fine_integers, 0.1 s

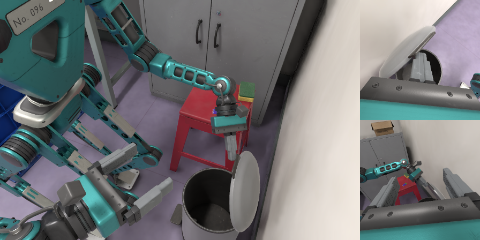R 408 -183 828, 46 89 -7, 89 -45 4, 94. L 547 66 583, 36 -64 -68, -87 -49 0, 0. Camera 549 -394 1244, -23 62 -75, 94 34 0
40811,-18268,82772,-16015,-10259,-15344,9400,54659,6556,58340,22073,-12905,9695,0

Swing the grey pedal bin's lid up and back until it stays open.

40811,-18269,82779,-16010,-10263,-15343,9400,59709,6265,60023,22382,-12345,10121,0
